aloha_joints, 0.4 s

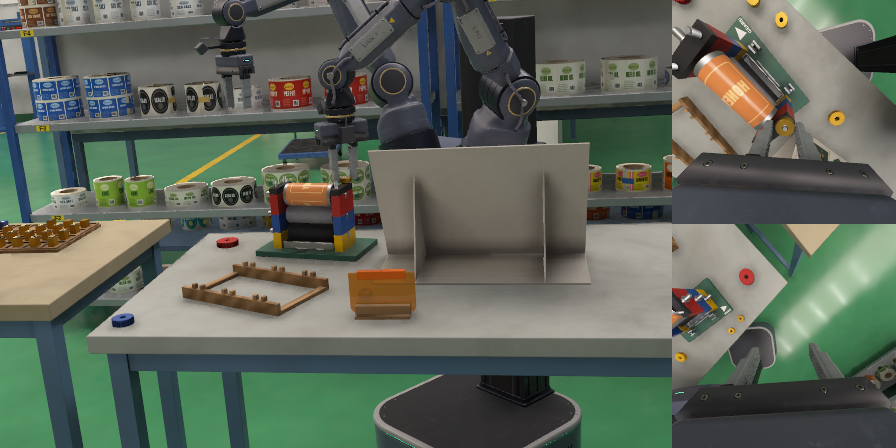R joints 33 13 24 90 -26 76 -4, 427 -375 322, 0 0 -100, 0 -100 0, 70. L joints -19 41 14 104 -35 53 -52, 414 22 178, 1 1 -100, -95 31 0, 32. Torso joints 595. Base. Camera 1567 1494 565, -58 -77 -26, -78 62 -8
[-0.325, 0.708, 0.246, 1.812, -0.610, 0.919, -0.912, 0.29, 0.584, 0.224, 0.427, 1.573, -0.453, 1.324, -0.066, 0.64, 0.595, 0.000, 0.000, 0.000]

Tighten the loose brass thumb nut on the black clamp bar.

[-0.465, 0.700, 0.059, 1.803, -0.463, 0.882, -0.213, 0.29, 0.584, 0.224, 0.427, 1.573, -0.452, 1.324, -0.066, 0.64, 0.595, 0.000, 0.000, 0.000]
